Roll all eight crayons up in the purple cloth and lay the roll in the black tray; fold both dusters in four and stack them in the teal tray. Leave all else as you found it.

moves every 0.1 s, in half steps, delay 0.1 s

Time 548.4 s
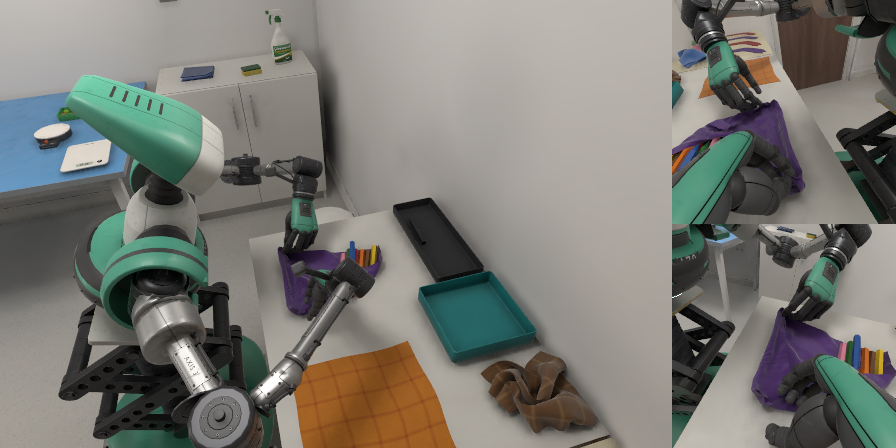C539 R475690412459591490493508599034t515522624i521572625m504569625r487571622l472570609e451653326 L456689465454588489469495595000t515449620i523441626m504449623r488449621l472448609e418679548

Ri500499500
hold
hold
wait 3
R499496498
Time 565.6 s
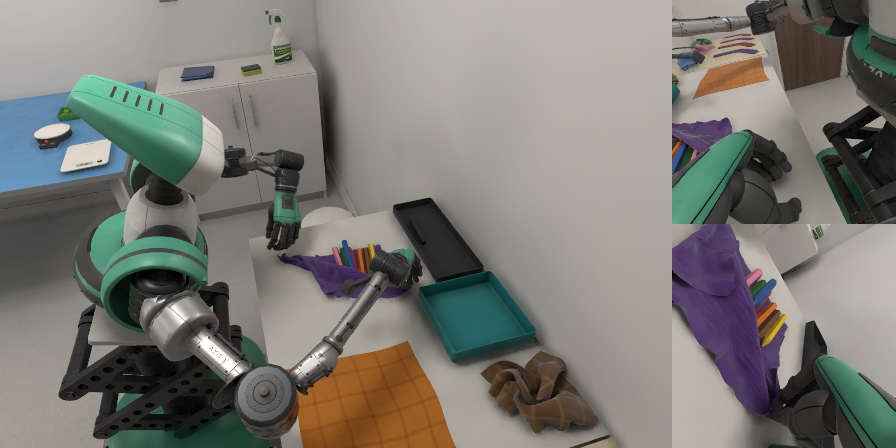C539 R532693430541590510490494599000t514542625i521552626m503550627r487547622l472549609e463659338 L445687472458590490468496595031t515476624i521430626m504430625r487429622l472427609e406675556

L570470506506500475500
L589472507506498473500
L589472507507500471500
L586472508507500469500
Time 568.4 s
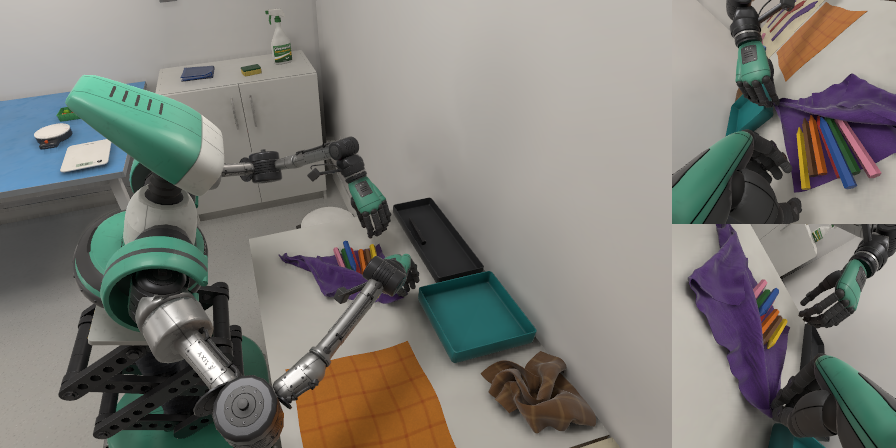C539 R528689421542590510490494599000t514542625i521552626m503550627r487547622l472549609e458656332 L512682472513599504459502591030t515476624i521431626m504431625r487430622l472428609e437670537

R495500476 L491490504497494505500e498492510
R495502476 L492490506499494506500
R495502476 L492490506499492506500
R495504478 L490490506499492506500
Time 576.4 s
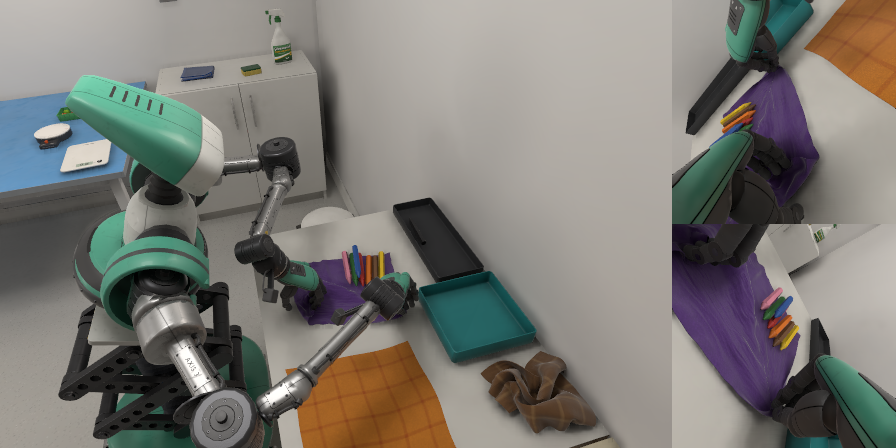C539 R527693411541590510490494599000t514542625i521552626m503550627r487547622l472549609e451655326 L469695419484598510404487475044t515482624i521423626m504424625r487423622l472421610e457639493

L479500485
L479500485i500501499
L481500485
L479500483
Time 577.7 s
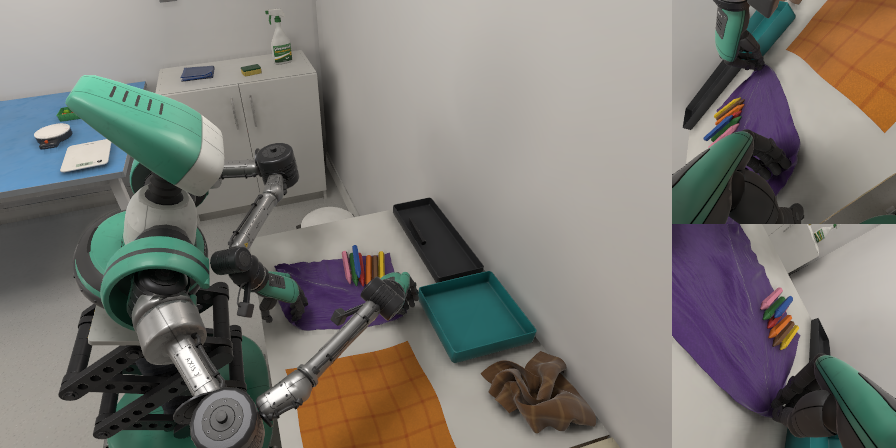C539 R527693411541590510490494599000t514542625i521552626m503550627r487547622l472549609e451655326 L459695411483598510404486476044t515482624i521424626m504424625r487423622l472421610e456638484

L499500506500526500500i500500499
L498500508500530500500e502506525
L498500508500530500500
L499500506500530500500
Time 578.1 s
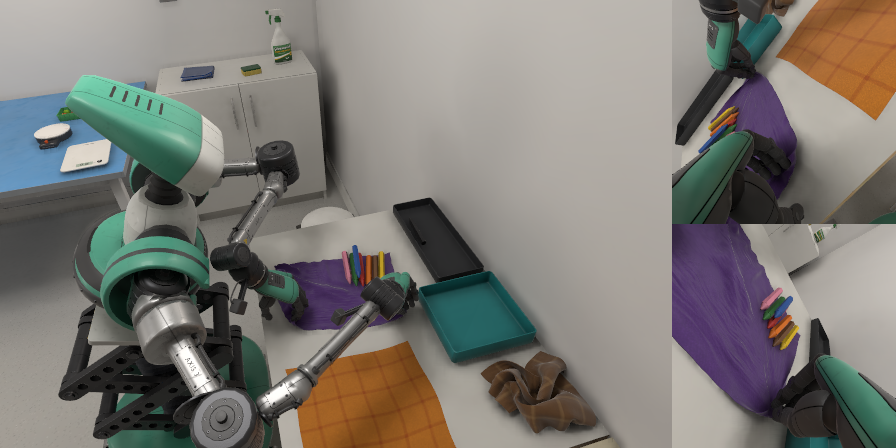C539 R527693411541590510490494599000t514542625i521552626m503550627r487547622l472549609e451655326 L458695412485598513401486491043t515482624i521424625m504424625r487423622l472421610e456639487

L501500506500530500500i500500501
L501498506500530498500
L501498506498530500500
L503500507498530500500
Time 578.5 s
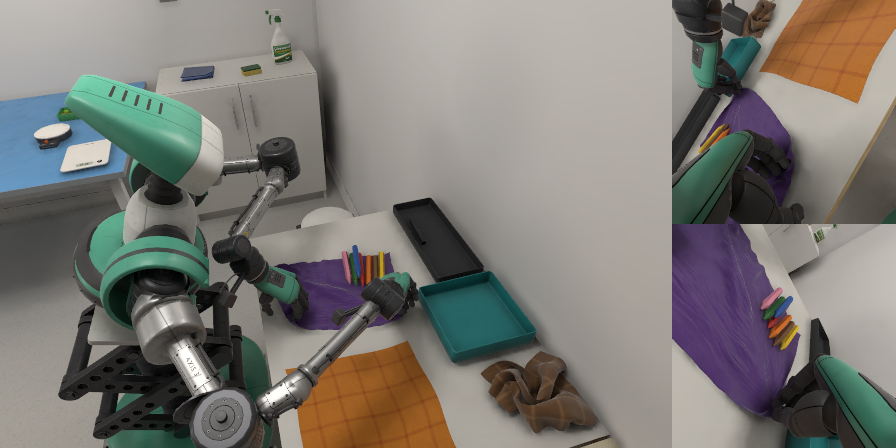C539 R527693411541590510490494599000t514542625i521552626m503550627r487547622l472549609e451655326 L459695413488598516402486511044t515482624i521424625m504424625r487423622l472421610e457638493

L503500507500530500500e501512531
L502500509500530500500
L503500507500530500500
L503498507500530500500
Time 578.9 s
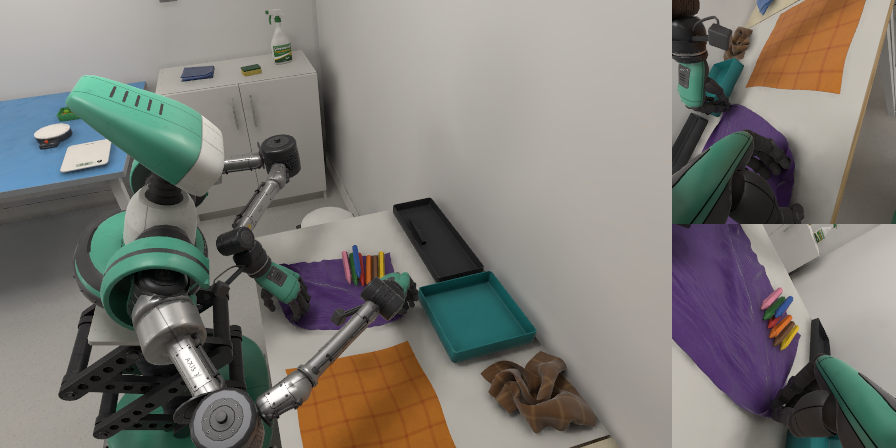C539 R527693411541591510490494599000t514542625i521552626m503550627r487547622l472549609e451655326 L459695415492598518408486536043t515482624i521424626m504424625r487423622l472421610e456640500

L503500507500530500500
L505500505500530500500
L505500505500530500500
L503500505500530500500
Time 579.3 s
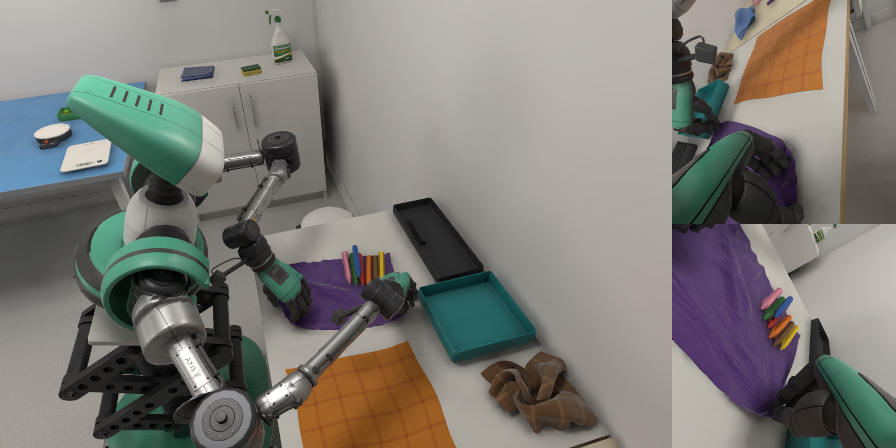C539 R527693411541590510490494599000t514542625i521552626m503550627r487547622l472549609e451655326 L460695416496598520418486556043t515482624i521424626m504424625r487423622l472421610e456641506

L501500504500528500500
L493498496498518500500
L485498486
L480500479
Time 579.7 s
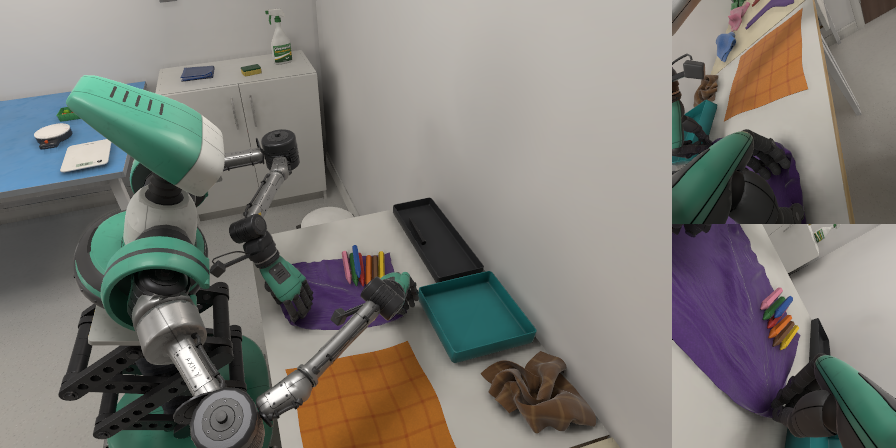C539 R527693411541590510490494599000t514542625i521552626m503550627r487547622l472549609e451655326 L460695417500598520431486571043t515482624i521424626m504424625r487423622l472421610e455642510

L480500479
L480500481
L480498481
L480498481e502492474
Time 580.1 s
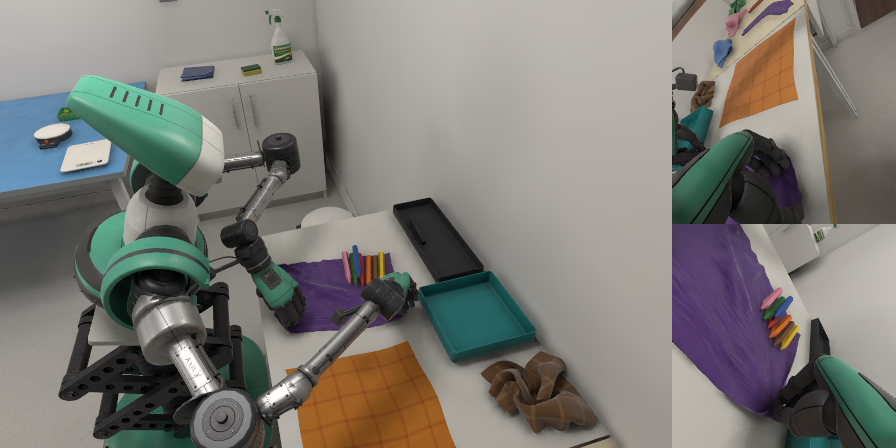C539 R527693411541590510490494599000t514542625i521552626m503550627r487547622l472549609e451655326 L457695413500598519431486571043t515482624i521424626m504424625r487423622l472421610e456642505

L480498481
L478500480
L480500481
L488500489
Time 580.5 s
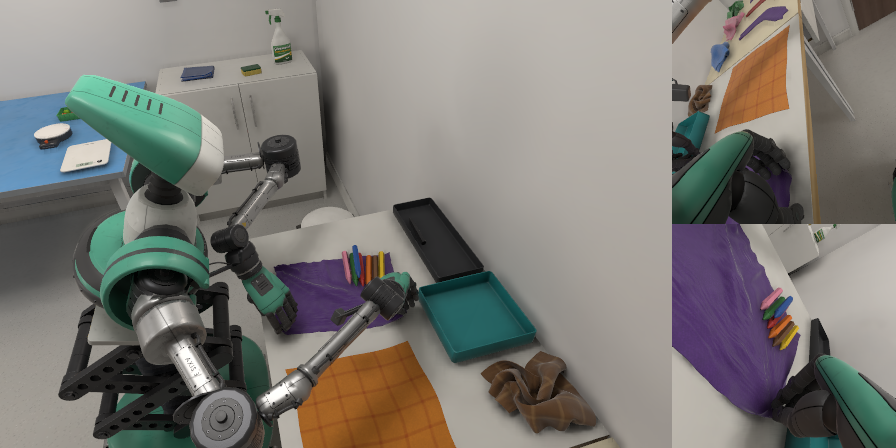C539 R527693411541590510490494599000t514542625i521552626m503550627r487547622l472549609e451655326 L452695408501598519431486571043t515482624i521424626m504424625r487423622l472421610e456641499

hold
hold
L503480505
L504462509
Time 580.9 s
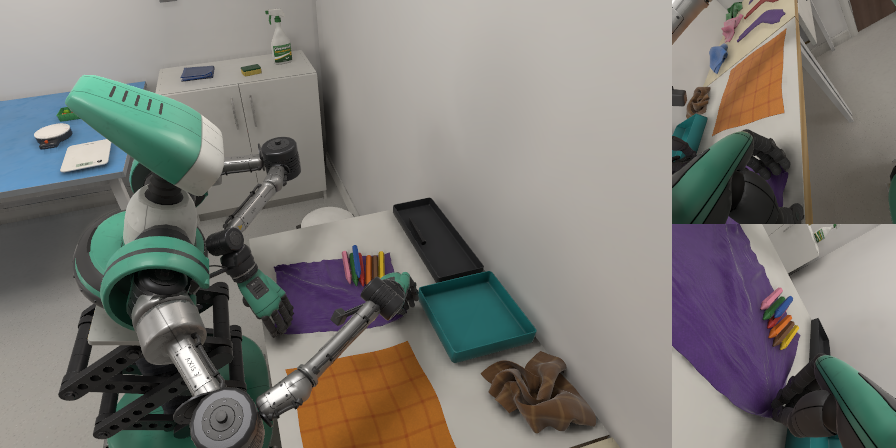C539 R527693411541590510490494599000t514542625i521552626m503550627r487547622l472549609e451655326 L450695407501598519431486571043t515482624i521424626m504424625r487423622l472421610e457641497

L507458516e495464519
L509460523t500498500i500502500m500502500r500502500l500502500e492450527
L514462538498498500500t500496500i500503500r500507500l500507500e489464547
L518466554492494500500t500499500i500501500r500502500l500501500e485488571
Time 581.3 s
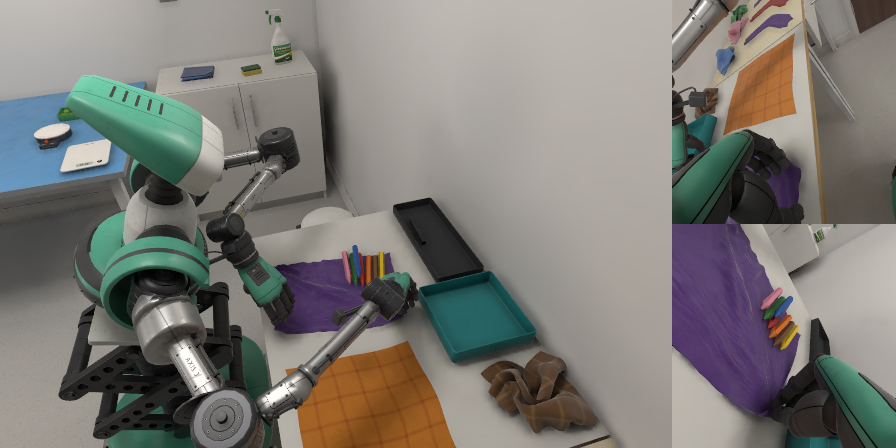C539 R527693411541590510490494599000t514542625i521552626m503550627r487547622l472549609e451655326 L452688409501598519431487571043t515482624i521424626m504424625r487423622l472421610e456634502

L524468565490492500500
L528470572490490500500
L528470572492490500500
L526470572492492500500
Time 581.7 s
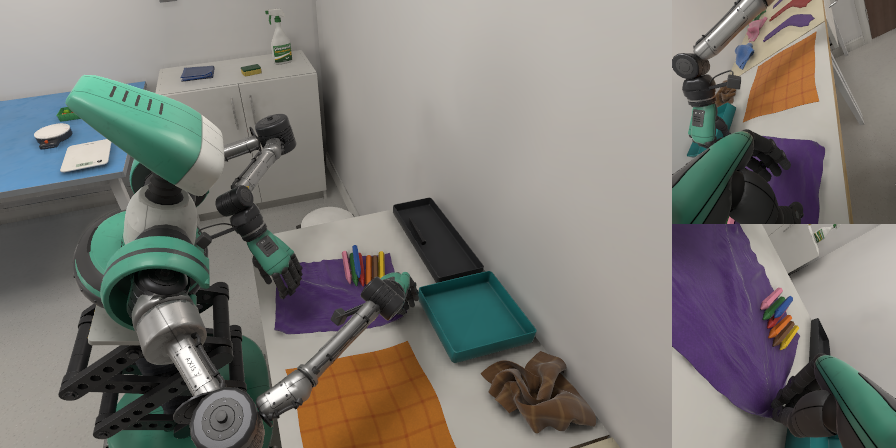C539 R527693411541590510490494599000t514542625i521552626m503550627r487547622l472549609e451655326 L457679423500599512427492568040t515481624i521425626m504426625r487426622l472423610e451633519

L526470574492492500500
L528472574490492500500
L532474573490490500500e443508575
L534478572492490500500
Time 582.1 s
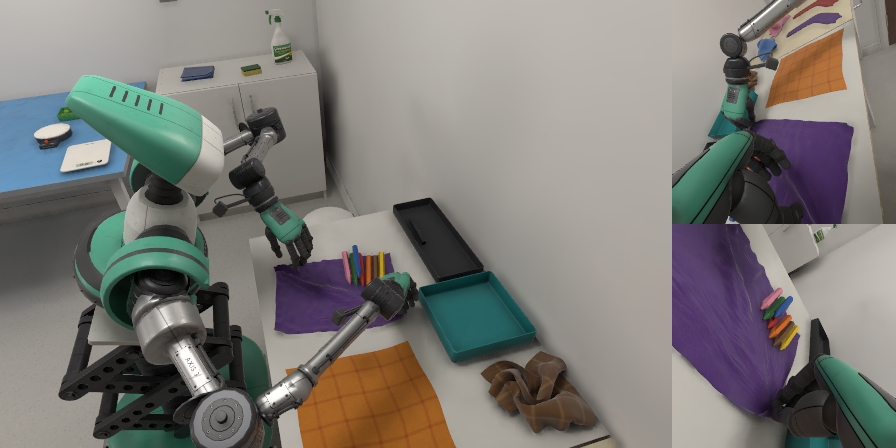C539 R527693411541590510490494599000t514542625i521552626m503550627r487547622l472549609e451655326 L462674437500600505423496564040t515481624i521425626m504426625r487425622l472423610e441636537

L539482569496484499500
L545490568500476500500
L552494566502472500500
L555496564502472500500
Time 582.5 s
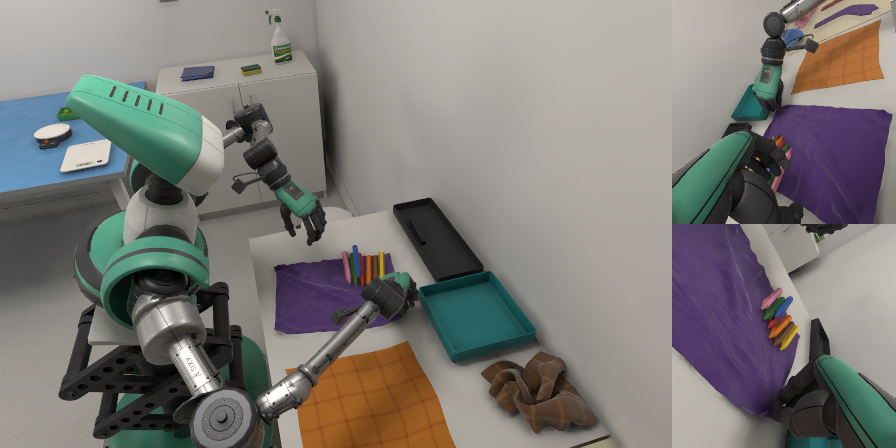C539 R527693411541590510490494599000t514542625i521552626m503550627r487547622l472549609e451655326 L471669454500600500415500553040t515481624i521425626m504426625r487425622l472423610e430638549

L555498564500472500500
L554498566500472500500e475498519
L554496566500472500500
L553496564502474499500
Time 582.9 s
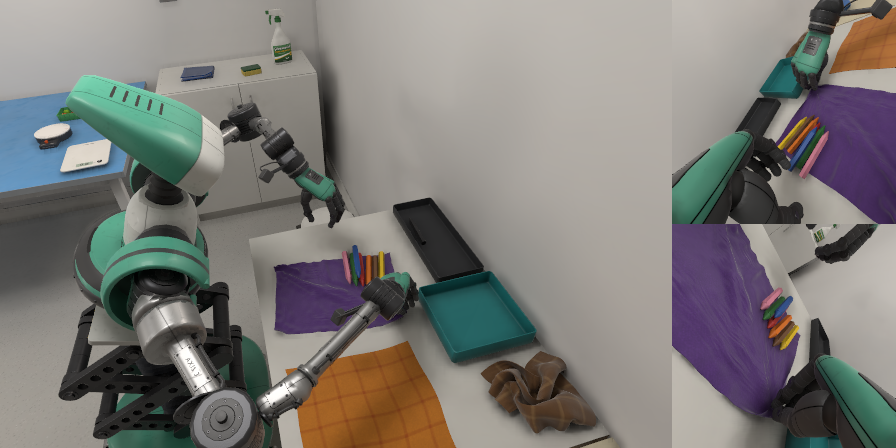C539 R527693411541590510490494599000t514542625i521552626m503550627r487547622l472549609e451655326 L482669467499600500407500536040t515481624i521425626m504426625r487425622l472423610e425639553

L553500564502474499500
L552498559500474500500
L532498538500482500500
hold
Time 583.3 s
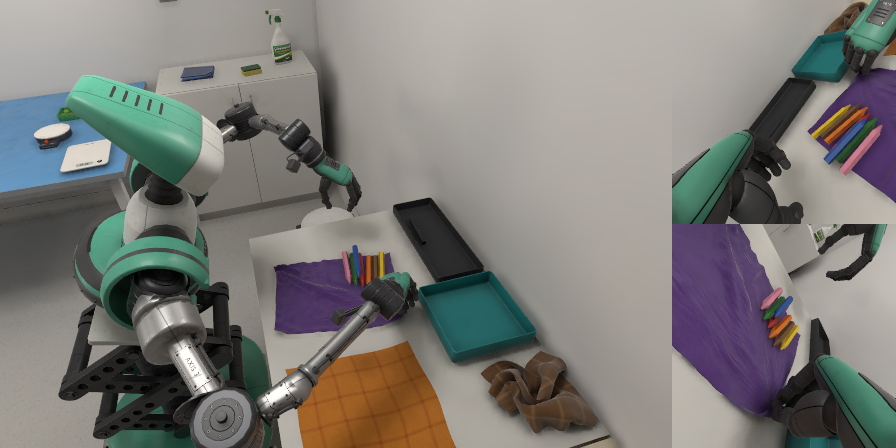C539 R527693411541590510490494599000t514542625i521552626m503550627r487547622l472549609e451655326 L495668483499600500401499515040t515481624i521425626m504426625r487425622l472423610e423639555

hold
hold
hold
hold
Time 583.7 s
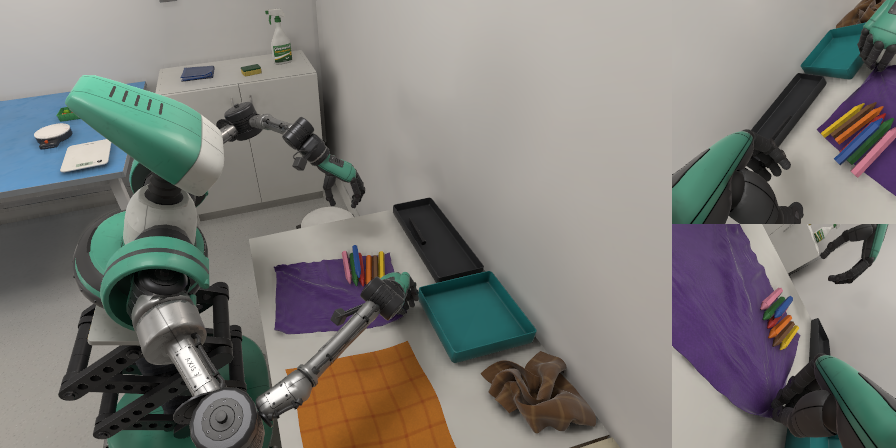C539 R527693411541590510490494599000t514542625i521552626m503550627r487547622l472549609e451655326 L496668484500600500401500512040t515481624i521425626m504426625r487425622l472423610e423639555

Rt504526488i499485494m502492495r500502500l500502500
Rt502509495i500498498m501503498r500508500l498508501
Rt501489499i500513500m501515499r500521502l499518501
Rt499480500i501518500m500519500r500520500l500519500
Rt500477502i500515501m500516500
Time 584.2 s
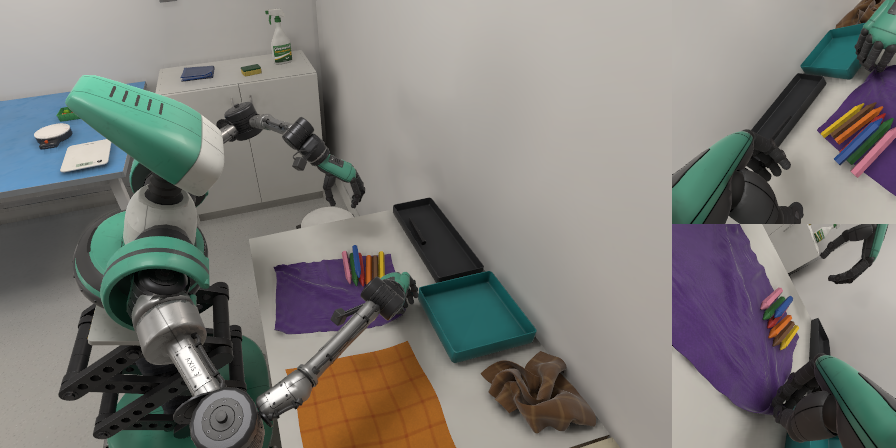C539 R527693411541590510490494599003t516540623i521557625m504559625r487561623l471562610e451655326 L496668484500600500401500512040t515481624i521425626m504426625r487425622l472423610e423639555

Rt500488501i499508500m500507500l501507499
Rt500496500m500501499
Rm500499500
Rt500501500
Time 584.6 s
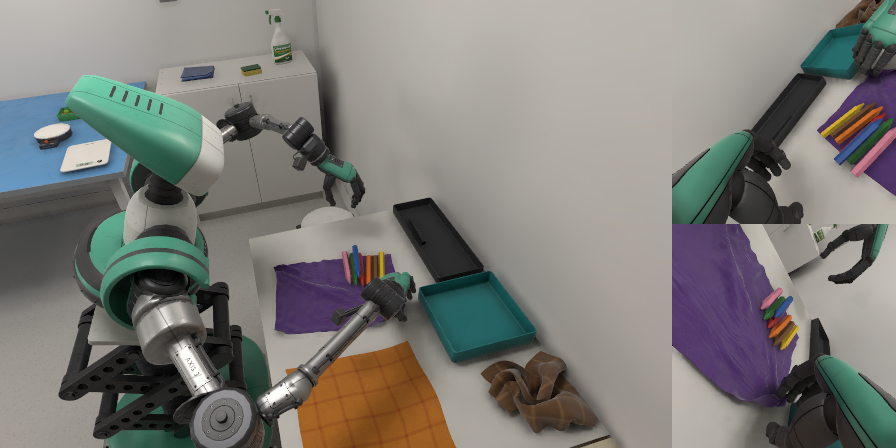C539 R527693411541590510490494599031t515524624i521569626m504570625r487570622l472572609e451655326 L496668484500600500401500512040t515481624i521425626m504426625r487425622l472423610e423639555

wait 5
R498492501t500495500i500505500m500505500r500505500l500505500
R498478501
R498468501
R496466501t500498500
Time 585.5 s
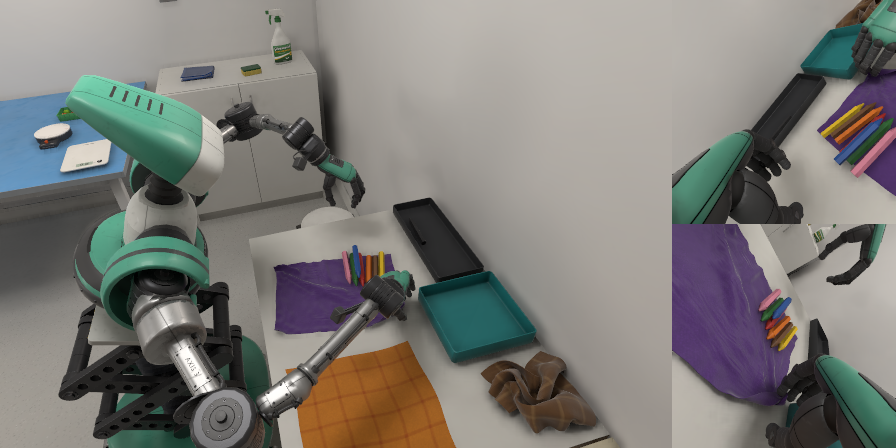C539 R526691411541590510490494599037t515521624i521573626m504573626r487573622l472576609e451655326 L496668484500600500401500512040t515481624i521425626m504426625r487425622l472423610e423639555

R492468506501506504500t500497500i500503500m500502500r500503500l500502500
R485470513501520513500
R481472518502528519500
R479474518502532519500e507486504
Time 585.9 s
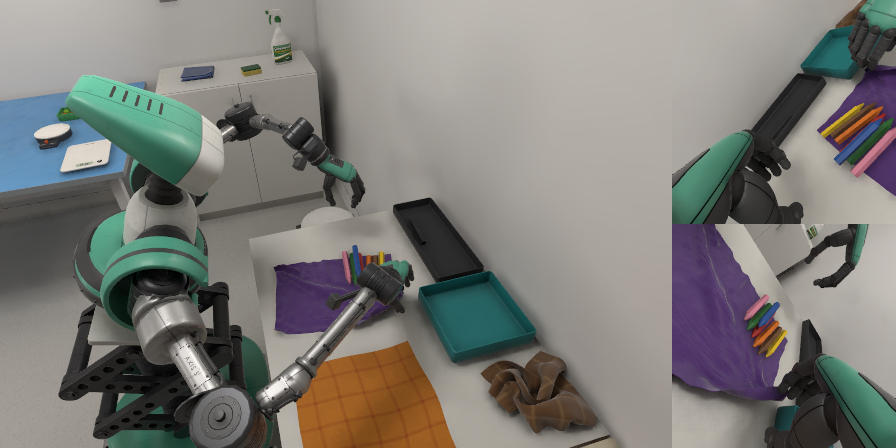C539 R524684412538592508497493600043t515518624i521576626m504576626r487577622l472578609e452653326 L496668484500600500401500512040t515481624i521425626m504426625r487425622l472423610e423639555

R479474518502532519500e507484504
R479472518504532519500
R479474518504532519500
R479474518502532519500
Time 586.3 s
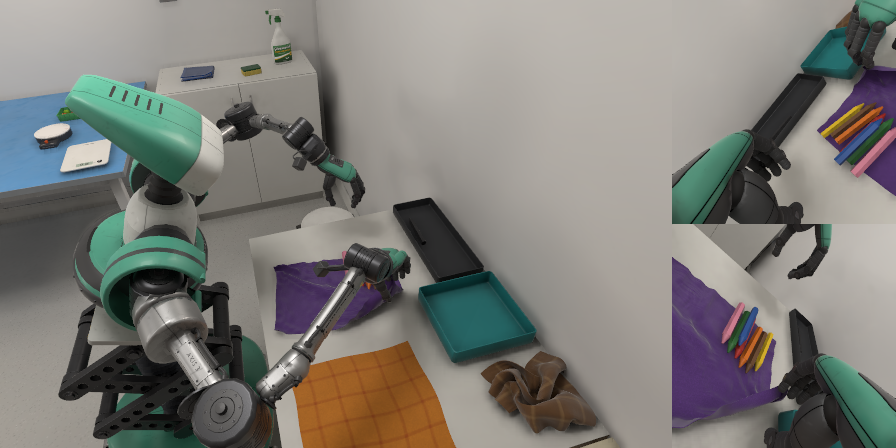C539 R520679416527596502518493598044t515517624i521576626m504576626r487577622l472579609e454651328 L496668484500600500401500512040t515481624i521425626m504426625r487425622l472423610e423639555

R479474518502532519500
R479474518504530519500
R479474518504530519500
R481474518502532519500
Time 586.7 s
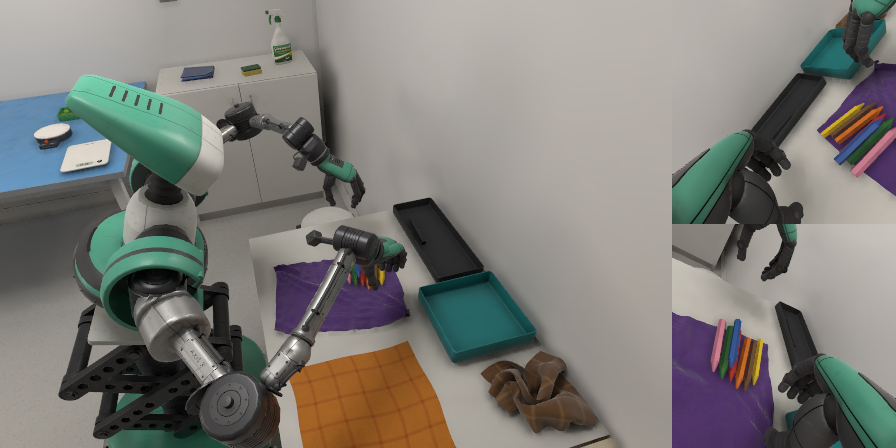C539 R515673420511599500545495589044t515517624i521577626m504576626r487577622l472579609e457649330 L496668484500600500401500512040t515481624i521425626m504426625r487425622l472423610e423639555

R484480515501524515500
R492490506500512508500
hold
hold
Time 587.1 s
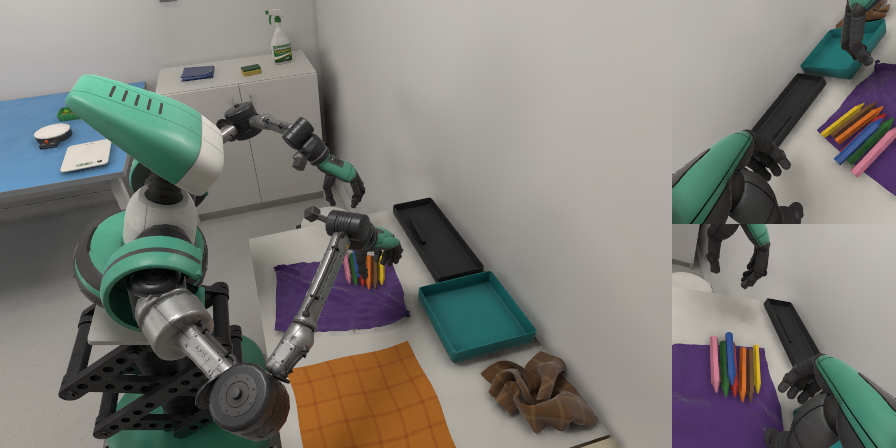C539 R511669423500600500560500580044t515517624i521577626m504576626r487577622l472579609e460648333 L496668484500600500401500512040t515481624i521425626m504426625r487425622l472423610e423639555

hold
hold
R497504512500510500500t500495500i500505500m500505500r500505500l500505500 L533500510500498500500t500499500i500502500m500501500r500502500l500502500
R496508524500522498500t500489500i500510500m500511500r500510500l500511500 L567502520500496500500t500493499i500505499m500502499
R497508528500528498500t500485500i500515500m500515500r500515500l500513499 L578504525500496500500t500499500i500502500m500502500l500501500e527498482
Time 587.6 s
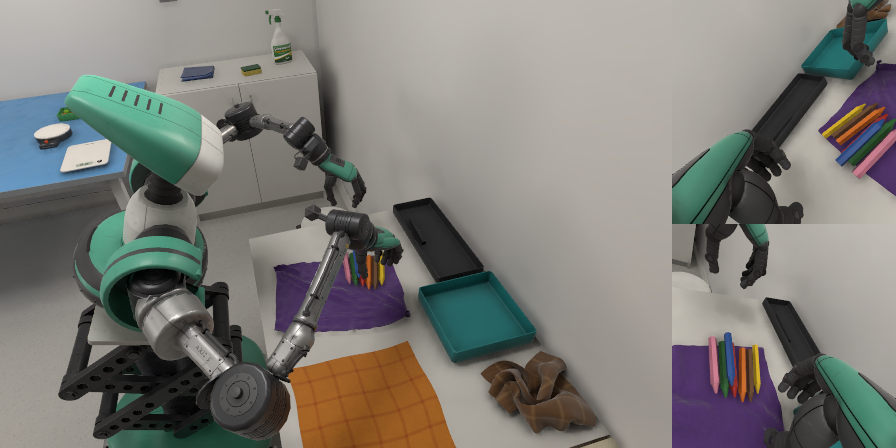C539 R511669423500600500562500578046t515516624i521578626m504577626r487578622l472580609e460648333 L499668485500600500401500511040t515481624i521426626m504426625r487426622l472423610e424639554

R497508528500528500500t500483500i500517500m500517500r500516500l500513496 L578502525500496500500t500496500i500503500m500502500l500501500
R496508528500528500500t500482499i500516499m500517499r501516500l501511495 L578500525500496498500t500502500i500499500m500500501
R495508528500528500500t500485498i500511499m500514499r501514500e521494524 L579502523500496498500t500501500
R496508526500526500500i500508499l500507497 L578504525500494498500
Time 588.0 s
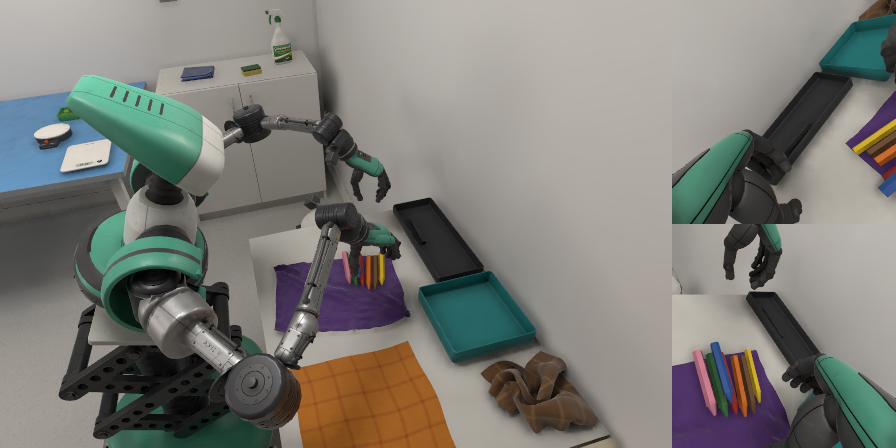C539 R511672430500600500578500563087t515496624i521598626m504598626r487598622l473595607e464649338 L516668490499600500400499508033t515477624i521429625m504428625r487427622l472425609e431639549

R498508526500526500500r500504499l499507497 L576504524500494498500
R497510528500528500500t500499500l499506497 L571502521500496498500m500500499
R496512526500528500500 L561500519500496498500e528492468
R496518526498524500500 L542500514
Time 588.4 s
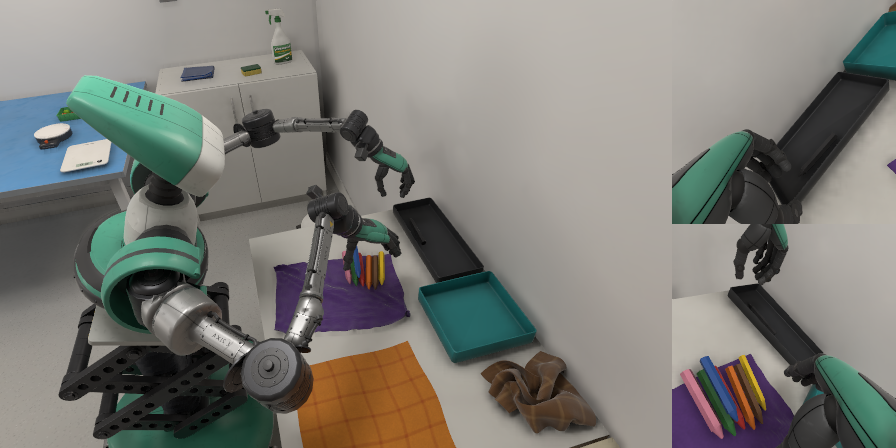C539 R510673435500600500588500548096t515488623i521604625m504606625r488606622l473602604e469648344 L531669495499600500400499505036t515478624i521428625m504428626r487427622l472425610e438640542

R496522524498522500500 L525500508
R496524524500520498500 L512500503
R497526522500520498500
R497526522500520500500
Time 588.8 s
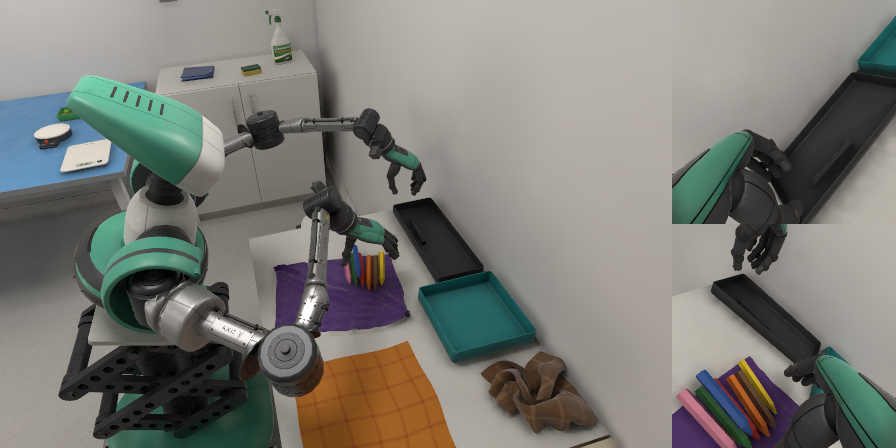C539 R510678440500600500595500531096t515488623i521604625m504606625r488607621l472605602e474649351 L539669498500600500400500504036t515479624i521428625m504428625r487427622l472425610e441639538

R497528522500520500500
R497528522500520500500
R497528522500522500500
R496526524500522500500
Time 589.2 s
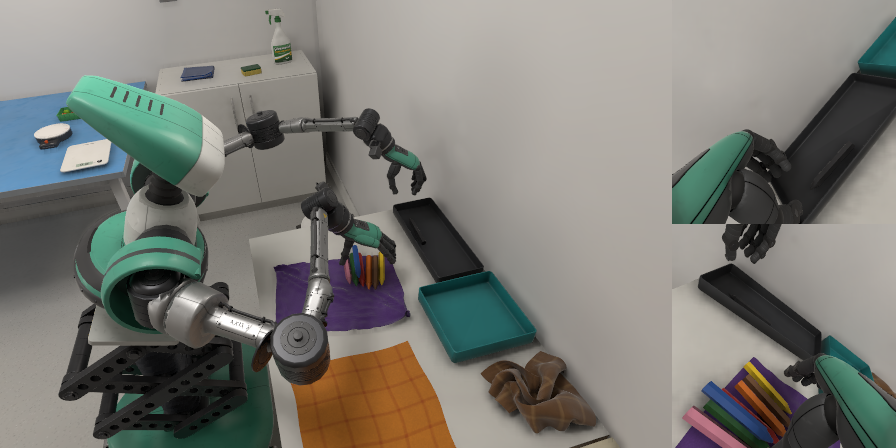C539 R509685446500600500599500514096t515488623i521604625m504606625r488607621l472605602e477652358 L539669498500600500400500504036t515479624i521428625m504428625r487427622l472425610e441639538

R497524522498518500500e510504535
R497516514500510500500e505500522
R499504504500504498500
hold
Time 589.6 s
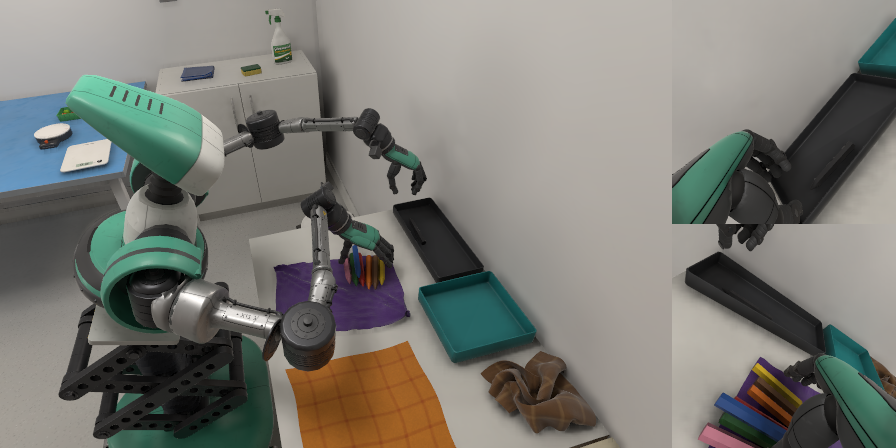C539 R509690450500600500600500501096t515488623i521604625m504606625r488607621l472605602e479653365 L539669498500600500400500504036t515479624i521428625m504428625r487427622l472425610e441639538

R500498500500500500500
hold
R500504500
R498510500
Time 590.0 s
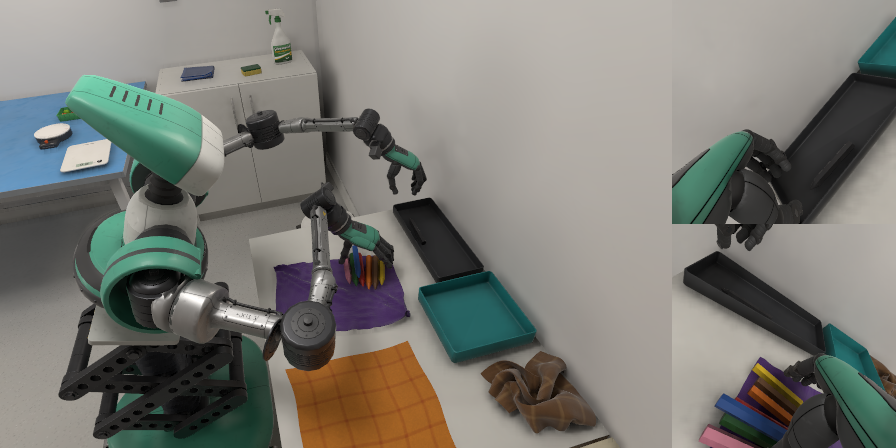C539 R509690450500600500600500500096t515488623i521604625m504606625r488607621l472605602e479653365 L539669498500600500400500504036t515479624i521428625m504428625r487427622l472425610e441639538

R499514498
R500514500
R500514500
R500512500
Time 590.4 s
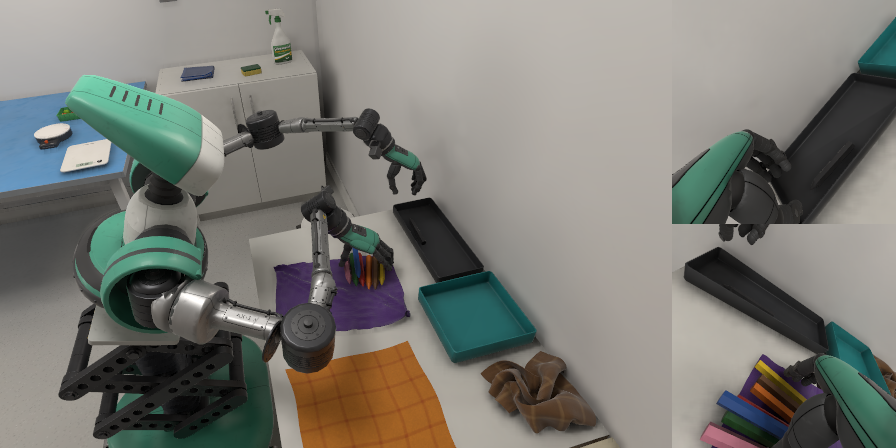C539 R509693450500600500600500500096t515488623i521604625m504606625r488607621l472605602e479655365 L539669498500600500400500504036t515479624i521428625m504428625r487427622l472425610e441639538

R500512500
R498512500
R498508500
hold
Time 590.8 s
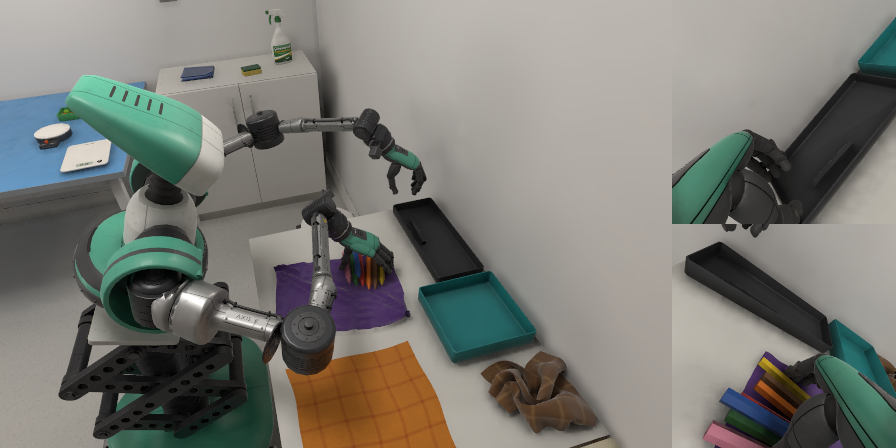C539 R509695450500600500600500500096t515488623i521604625m504606625r488607621l472605602e478656365 L539669498500600500400500504036t515479624i521428625m504428625r487427622l472425610e441639538

hold
hold
hold
hold
